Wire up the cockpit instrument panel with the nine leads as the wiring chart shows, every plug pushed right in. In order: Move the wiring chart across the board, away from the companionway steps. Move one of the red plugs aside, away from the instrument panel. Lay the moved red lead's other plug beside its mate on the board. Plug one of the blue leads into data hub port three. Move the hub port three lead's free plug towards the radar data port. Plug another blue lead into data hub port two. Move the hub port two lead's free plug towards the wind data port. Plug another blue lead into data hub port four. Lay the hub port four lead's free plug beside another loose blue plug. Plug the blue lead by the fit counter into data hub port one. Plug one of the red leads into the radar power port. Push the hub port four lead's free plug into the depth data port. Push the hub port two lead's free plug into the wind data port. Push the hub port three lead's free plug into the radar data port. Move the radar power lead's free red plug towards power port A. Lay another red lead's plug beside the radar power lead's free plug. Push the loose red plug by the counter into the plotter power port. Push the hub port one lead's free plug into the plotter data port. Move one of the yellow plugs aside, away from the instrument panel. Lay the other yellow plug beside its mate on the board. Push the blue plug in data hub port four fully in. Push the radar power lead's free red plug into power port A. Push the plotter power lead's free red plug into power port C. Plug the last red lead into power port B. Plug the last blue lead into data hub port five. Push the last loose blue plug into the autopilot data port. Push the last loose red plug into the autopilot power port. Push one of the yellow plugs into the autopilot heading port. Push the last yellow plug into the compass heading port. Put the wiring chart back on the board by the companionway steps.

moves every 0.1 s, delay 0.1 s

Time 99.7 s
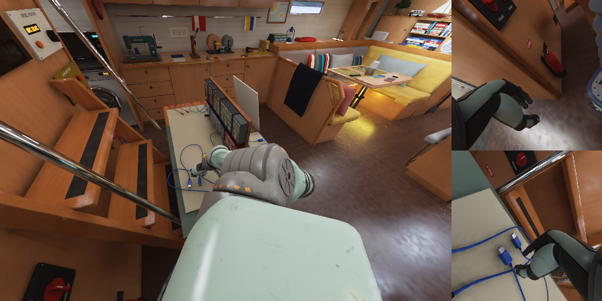C545 R473651357494594534401500483012t513522605i513557605m506536562e563603317 L447719155500600500591500458023t512478604i518443605m504443605e502613130 E425544

hold
R499499500500500500500
hold
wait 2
R499504498
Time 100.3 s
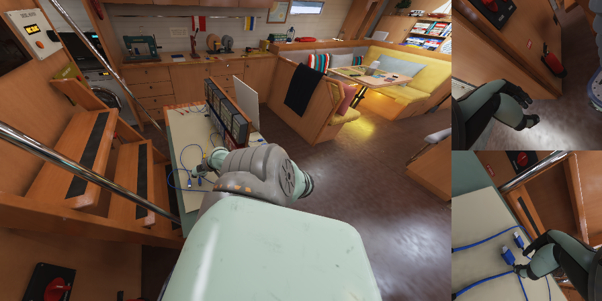C545 R473653358494594534402500482012t513522605i513557605m506536562e562603317 L447719156500600500591500458023t512478604i518443605m504443605e502613130 E425544

R499510496
R499513495500501500500
R498514496
R498511497
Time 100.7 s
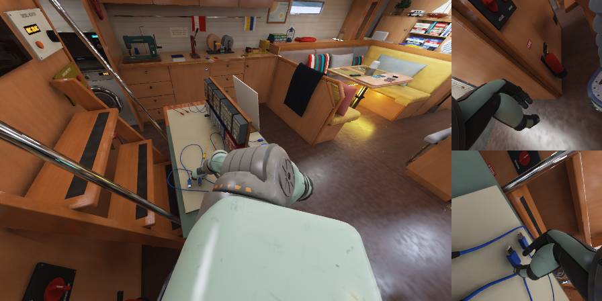C545 R473656357494594534402500483012t513522605i513557605m506536562e562605315 L447719156500600500591500458023t512478604i518443605m504443605e502613130 E425544

R499507499
R499503500
hold
hold
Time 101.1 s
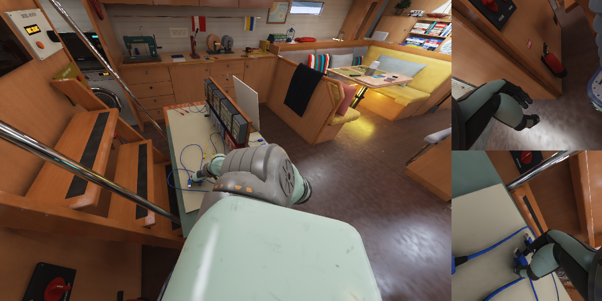C545 R472660356494594534401500483012t512522605i513557605m506536562e561607314 L447719156500600500591500458023t512478604i518443605m504443605e502613130 E425544

Rt501504500i500497500
Rt500506500i500495500
hold
Rt501507500i501493500
R499502502t501508499i501493500
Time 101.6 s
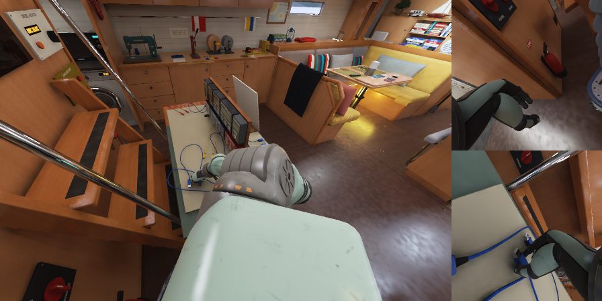C545 R472660356494594534401500483010t512523605i513554606m506536562e560607314 L447719156500600500591500458023t512478604i518443605m504443605e502613131 E425544

Rt501509499i501493500
Rt501509499i501491499
Rt501508498i501491497
Rt502514495i503486494m500500498
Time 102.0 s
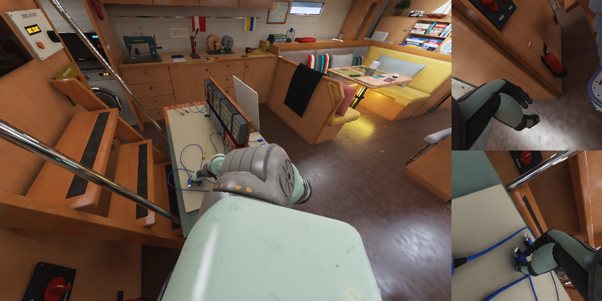C545 R472660356494594534401499483004t512527606i513551607m506536562e561607315 L447719156500600500591500458023t512478604i518443605m504443605e502613131 E425544

Rt502519493i503481492m500500497
hold
Ri504480492m500500497
Rm500500497
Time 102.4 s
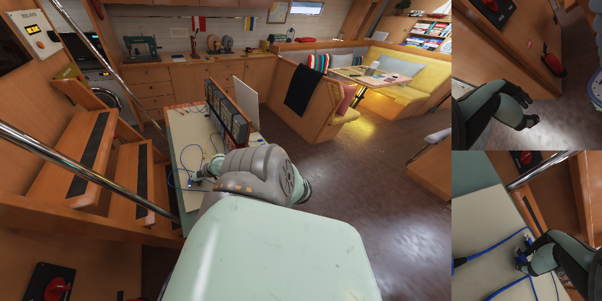C545 R472660356494594534401499483003t512528605i513551606m506536559e561606315 L447719156500600500591500458023t512478604i518443605m504443605e502613130 E425544

hold
Ri501480492m500500497
hold
Rt505517494m500500497
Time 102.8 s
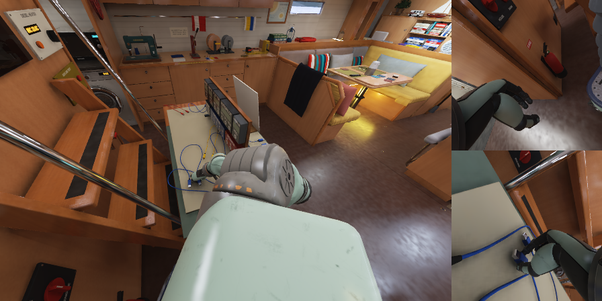C545 R472660356493594534401499484002t510529605i517551606m506536556e561606314 L447719156500600500591500458023t512478604i518443605m504443605e502613130 E425544

hold
R502503498t506517494m500501498
R502500498
R501495499t507517494m500501499
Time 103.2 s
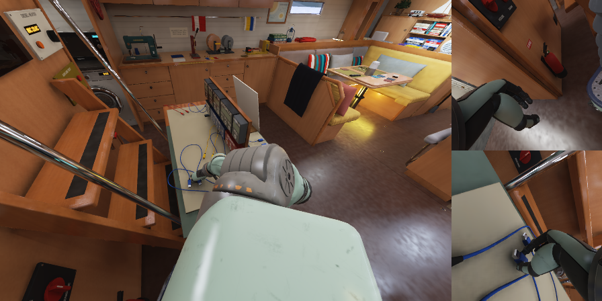C545 R472660356493594534401499484002t511529605i517551606m506537553e561606314 L447719156500600500591500458023t512478604i518443605m504443605e502613130 E425544

R499486500500499499500
R495478499500497499500t507513496i497485494
R486478497500492500500t505509497i496489496
R476482495500486500500e489493526
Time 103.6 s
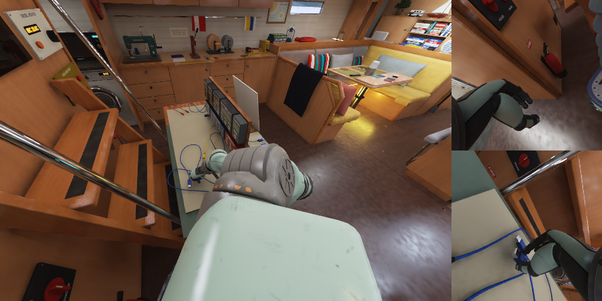C545 R471653355493594534402500480004t513528605i515551606m506537553e562604317 L447719156500600500591500458023t512478604i518443605m504443605e502613130 E425544

R466489494500481500500i501490497m500500501e478496532
R460495493500477500500t500512497e470496536
R458498494499474500500t499512496i502489496e463496537
R460499498499474500500t498513496i502487496
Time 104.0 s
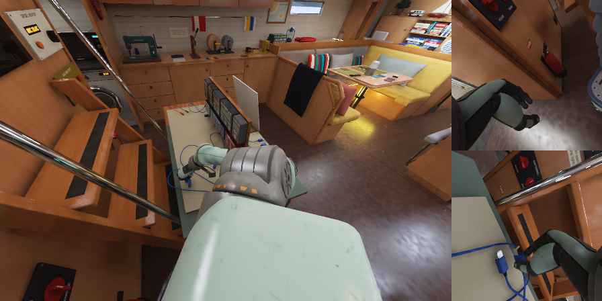C545 R456650352483594530413500451002t516529605i513549606m506537553e553602330 L447719156500600500591500458023t512478604i518443605m504443605e502613130 E425544

R467498507500474500500t499513496i503485495m500500499
R478498518500474500500t499515495i503484494
R495498526500474500500t500516494i503482493
R511497529500474500500
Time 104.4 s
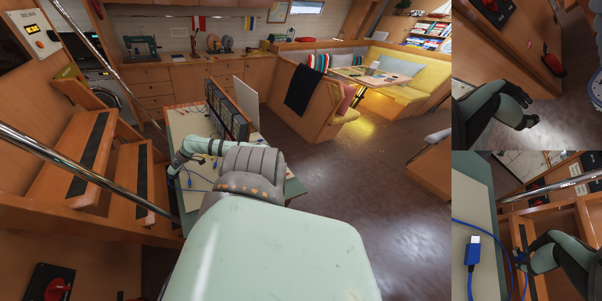C545 R444650357473594521439500421001t515529605i514549606m506537553e537599344 L447719155500600500591500458023t512478604i518443605m504443605e502613130 E425544

R526497527500474500500
R535498525500474500500t500516494
R539499524500475500500
R538499523500475500500
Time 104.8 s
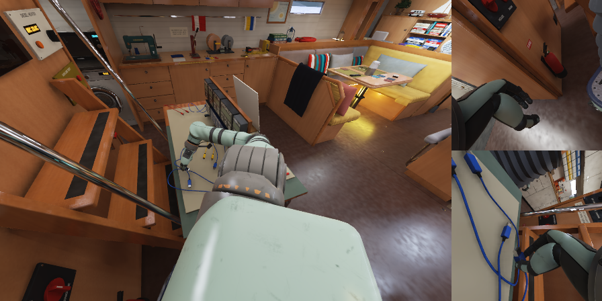C545 R456649369466594509475500403001t515530605i513549606m506537552e532593350 L447719155500600500591500458023t512478604i518443605m504443605e502613130 E425544

R534501520500477499500
R527504517500482499500
R518508511501488499500
R509511505501494498500
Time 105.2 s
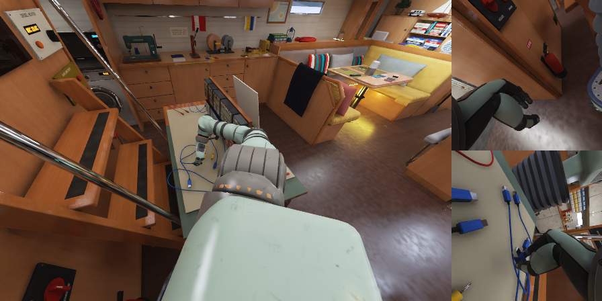C545 R468650376464593498503499400001t514530604i513549606m506537552e530589353 L447719155500600500591500458023t512478604i518443605m504443605e502613130 E425544

R504512501
R501513499500499499500t500513495i503484493
R500513498t499512496i502486494
R500511499t499510496i502487495
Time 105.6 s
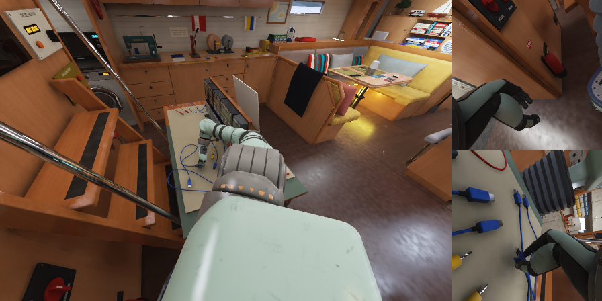C545 R471657378465594496509499400001t513529605i514549606m506537552e526591352 L447719155500600500591500458023t512478604i518443605m504443605e502613130 E425544

R500508499t500510497i501490497
R499505499t501509498i502492498
hold
R500500500i501491497m500500501
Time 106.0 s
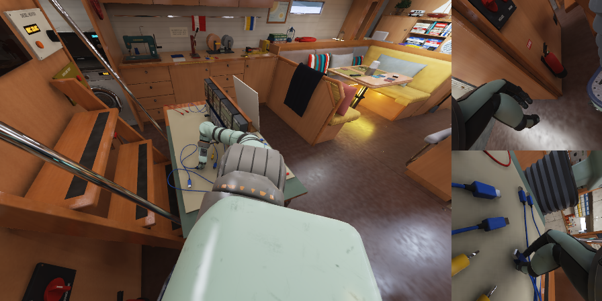C545 R471660378465594496509499400002t512528605i514549606m506537552e524593351 L447719155500600500591500458023t512478604i518443605m504443605e502613130 E425544

Rt501512496i501489496
Rt502514495i502487495
Rt502515495i503486495
Rt502516494i503484493
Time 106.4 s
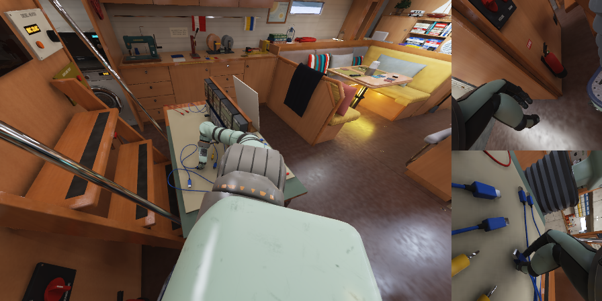C545 R471660378465594496509499400002t512529605i513549606m506537553e524593352 L447719156500600500591500458023t512478604i518443605m504443605e502613130 E425544

Rt502517494i503482493m500501499
hold
Rt502510497i501490496
Rt500501500i498498499m500499501
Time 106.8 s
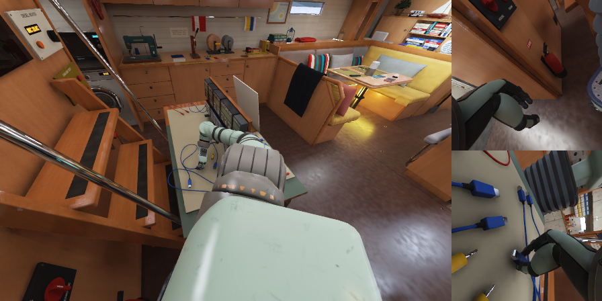C545 R471660378465594496509499400002t511529605i517549606m506538552e524593352 L447719156500600500591500458023t512478604i518443605m504443605e502613130 E425544

Rt501499500i498501500m500499501
Rt501500500i499502500
Rt501500499i499503500
Rt501500499i499504500
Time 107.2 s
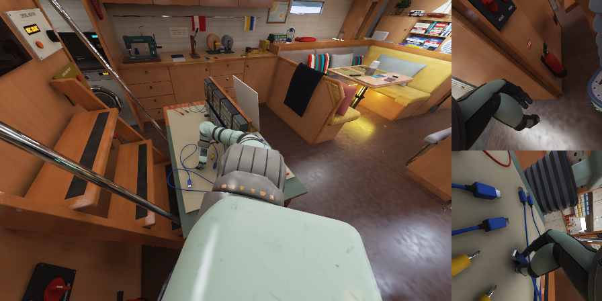C545 R471660378465594496509499400007t511525605i514550606m506537553e524593352 L447719155500600500591500458023t512478604i518443605m504443605e502613130 E425544

Rt501495499i499509500m500499502
Rt502495499i499510500m500500504
Ri499510500m500500503
Rt501499500i499509500m500499506
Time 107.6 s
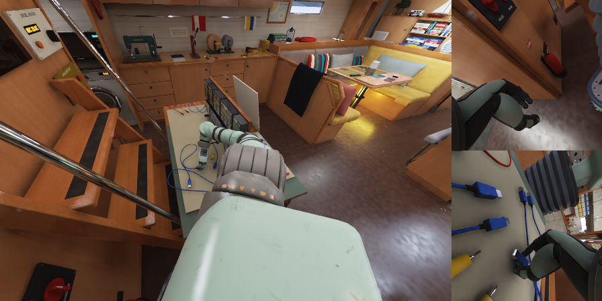C545 R471660378465594496509500400013t512520604i513555605m506537556e524593351 L447719155500600500591500458023t512478604i518443605m504443605e502613130 E425544

R499497498t500501500i499505500m499500506
R499491499t500506500i500496500
R499483500t501512498i502487498m500501500
R500474499t501516496i502482496m500500497
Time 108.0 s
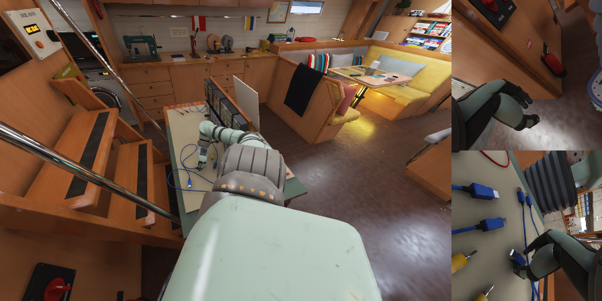C545 R471658378465594496509500400012t513523604i513558605m505537562e525593352 L447719155500600500591500458023t512478604i518443605m504443605e502613130 E425544

R500469499t500497501i500501501m500500501
R500467499500500500500m500500502
R500470499m500500502
R500500500m500500501
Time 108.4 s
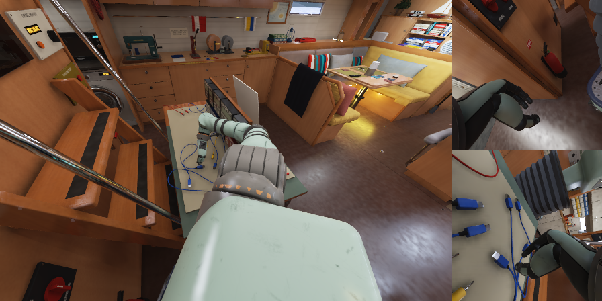C545 R471648378466594497509500400009t513524604i513555605m505537562e530586355 L447719156500600500591500458023t512478604i518443605m504443605e502613131 E425544

hold
hold
hold
hold
R496498498500501498500
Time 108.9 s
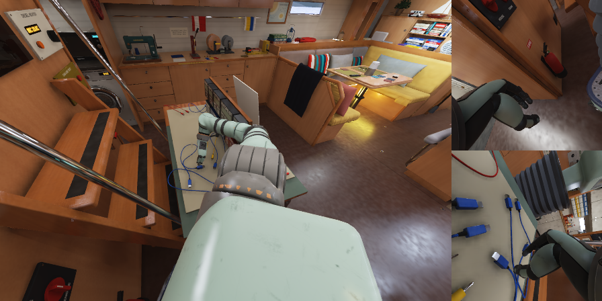C545 R471648378466594497509500400012t513522605i513556605m505537562e530586354 L447719156500600500591500458023t512478604i518443605m504443605e502613130 E425544

R491495495500502496500
R484492491500504494500
R478490487501505491500
R475487485501507490500
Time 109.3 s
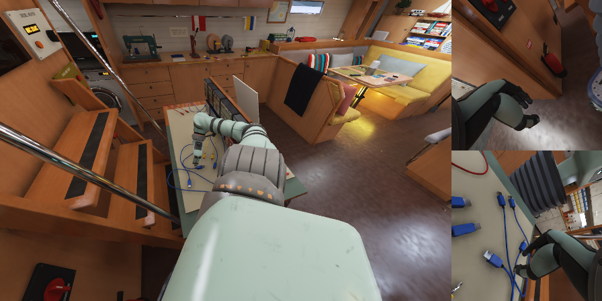C545 R466646374473596498505500400012t513522605i513556605m505537562e528585354 L447719155500600500591500458023t512478604i518443605m504443605e502613130 E425544

R476487485500509492500
R482488487500513495500
R488489490501517499500
R494491493502521503500
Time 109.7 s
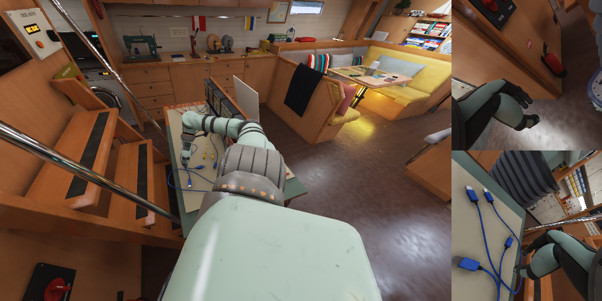C545 R458641369483599503488501401012t513522605i513556605m505537562e525583357 L447719155500600500591500458023t512478604i518443605m504443605e502613130 E425544

R498492494502524505500
R499492495503525506500
R499493495503525507500
R499493495503525507500
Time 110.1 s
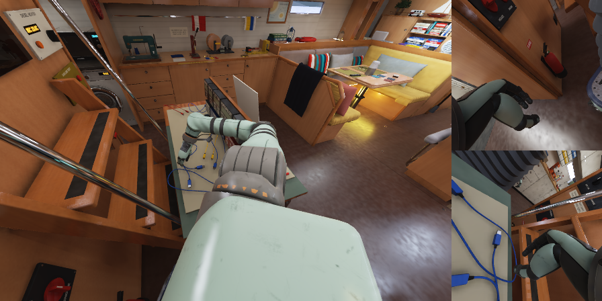C545 R456638367480597514453503412012t513522605i513556605m505537562e536583354 L447719155500600500591500458023t512478604i518443605m504443605e502613130 E425544

R499493495503525506500
R500494497504526505500
R502495499506526505500e522505485
R504497500508527504500e520509483
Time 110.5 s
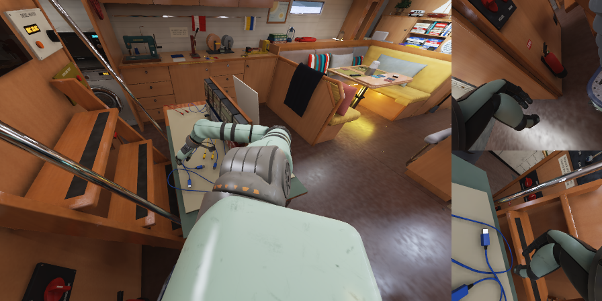C545 R456636366480594528422503437012t513522605i513556605m505537562e547583349 L447719155500600500591500458023t512478604i518443605m504443605e502613130 E425544

R505499501510528503500e516516480
R505499503511528502500e510528475
R506499504510528502500e502538470
R506499504510529502500
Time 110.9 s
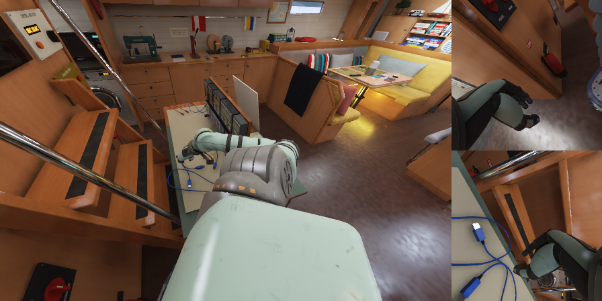C545 R458636367490589545405505470012t513522605i513556605m505537562e554591340 L447719155500600500591500458023t512478604i518443605m504443605e502613130 E425544

R505500505511529501500
R505500505511528501500
R505500504509526501500
R503500502507519500500
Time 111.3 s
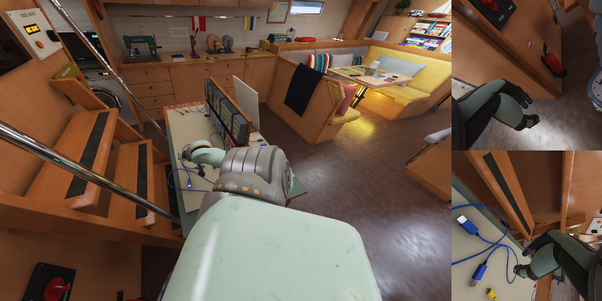C545 R462635370512580559402502518012t513522605i513556605m505537562e550608325 L447719155500600500591500458023t512478604i518443605m504443605e502613130 E425544

R501501501505512499500
R500500501503506499500
hold
R500500500
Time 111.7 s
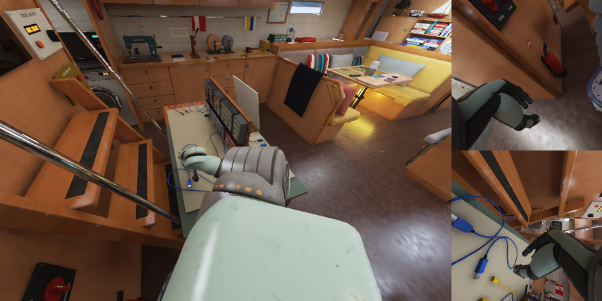C545 R463635371522577561406500534012t513522605i513556605m505537562e544615318 L447719156500600500591500458023t512478604i518443605m504443605e502613130 E425544

hold
R499500500500501500500
R500500501500505500500
R501502503500510499500
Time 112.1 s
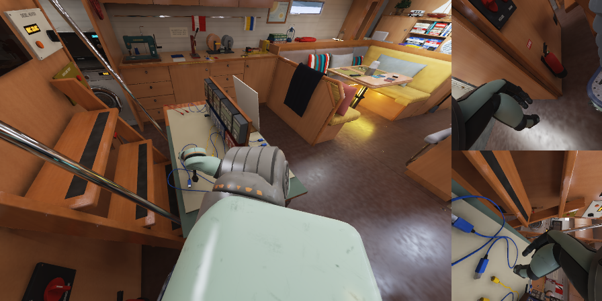C545 R463635371523576560406500535012t513522605i513556605m505537562e544616318 L447719156500600500591500458023t512478604i518443605m504443605e502613130 E425544

R502505506500517499500
R502506508501523500500
R503507509501528499500
R504508509501530499500
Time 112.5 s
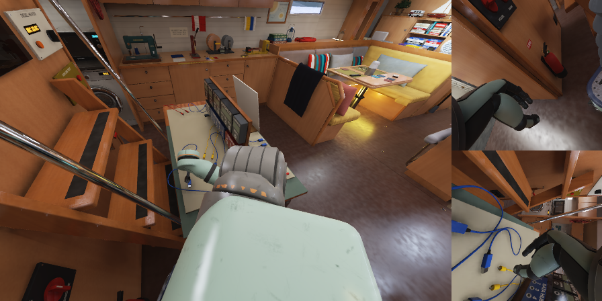C545 R465638374539576552420500560012t513522605i513556605m505537562e534622312 L447719156500600500591500458023t512478604i518443605m504443605e502613130 E425544

R504509509501531499500
R504509510501531498500e460504498
R503511509501527498500e470499507
R503514508501522499500e478498508
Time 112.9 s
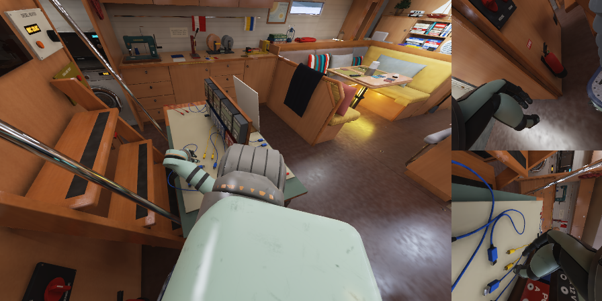C545 R468643378559575529455500589012t513522605i513556605m505537562e516627307 L447719156500600500591500458023t512478604i518443605m504443605e502613130 E425544

R503518506501514499500e488499505
R502520503501507499500e495499502
R501516501500503500500
R500511500
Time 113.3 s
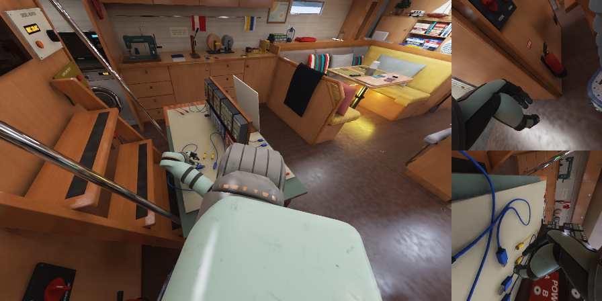C545 R470650379565574519473500596012t513522605i513556605m505537562e509626309 L447719155500600500591500458023t512478604i518443605m504443605e502613130 E425544

R500505500
R500501500
hold
hold
hold
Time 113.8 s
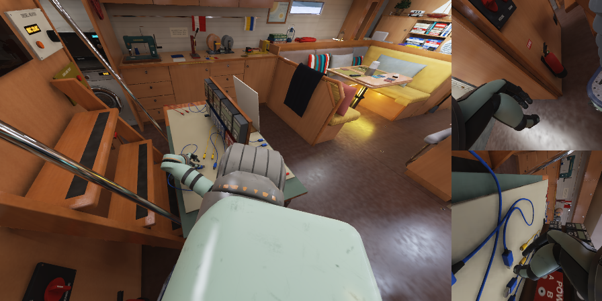C545 R469654379565574518473500596012t513522605i513556605m505537562e509626309 L447719156500600500591500458023t512478604i518443605m504443605e502613130 E425544

R500504500
R500509499
R500512499
R500514499
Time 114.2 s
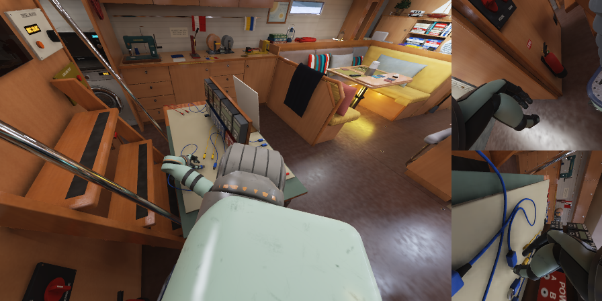C545 R469656379565574518473500596012t513522605i513556605m505537562e510626309 L447719156500600500591500458023t512478604i518443605m504443605e502613130 E425544

R500511500
R500507500
R500503500
R500501500500499501500i500501500
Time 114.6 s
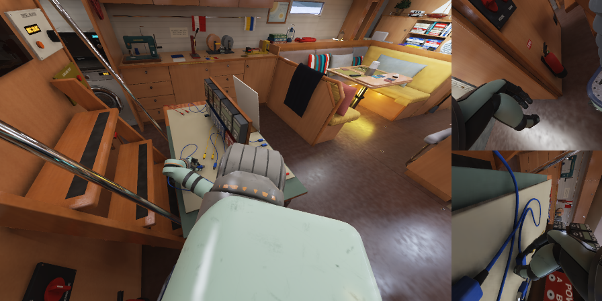C545 R469661379565574518473500596012t512522605i513556605m505537562e510626309 L447719156500600500591500458023t512478604i518443605m504443605e502613130 E425544

hold
Rt501499500
Rt501504500i500497500
Rt501506500i500495500
R501501500
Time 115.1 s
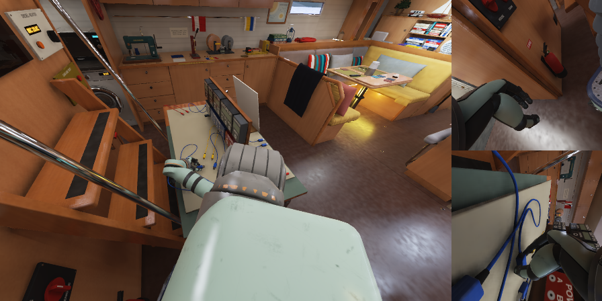C545 R469661379564574519473499596012t512522605i512556606m505537562e510626309 L447719156500600500591500458023t512478604i518443605m504443605e502613130 E425544

Rt501507500i501493500
Rt501507499i501492499
Rt501507499i501491499
Rt501503499i501490499
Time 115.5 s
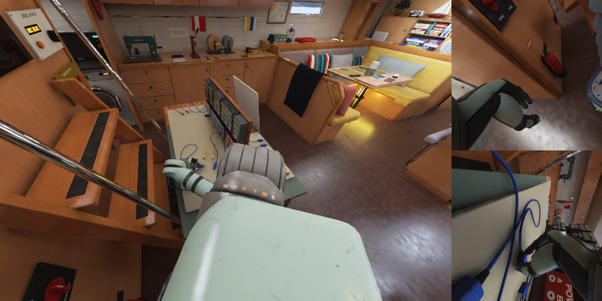C545 R469661379564574519472499596005t512528605i512555607m505537562e510626309 L447719156500600500591500458023t512478604i518443605m504443605e502613130 E425544

Rt501506498i502489497
Rt502512496i503484494m500500497
Rt502517493i504479491
Rt502516494
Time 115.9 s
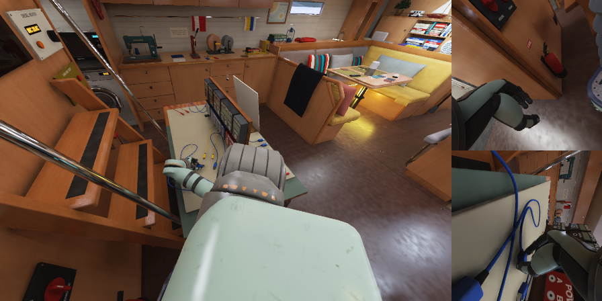C545 R469661379564574519472499596003t512530604i513553606m505537561e510626309 L447719156500600500591500458023t512478604i518443605m504443605e502613130 E425544

Rm500500497
hold
Rm500500497
hold
Rm500500497
R501498499
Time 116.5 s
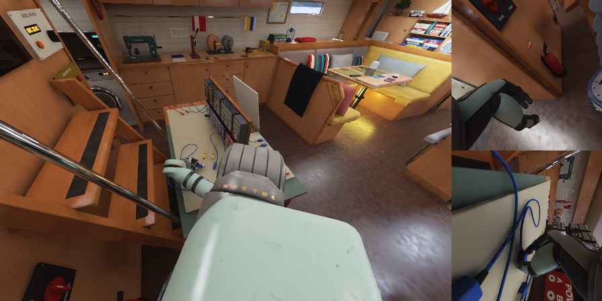C545 R469661379564574519472499596002t512530604i513553606m505537557e510626309 L447719156500600500591500458023t512478604i518443605m504443605e502613130 E425544

R501493499
R500482500t501513496i502482494m500500498
R500473501t501508497i501488496
R499468506t501508498i501489497m500501498e495498507
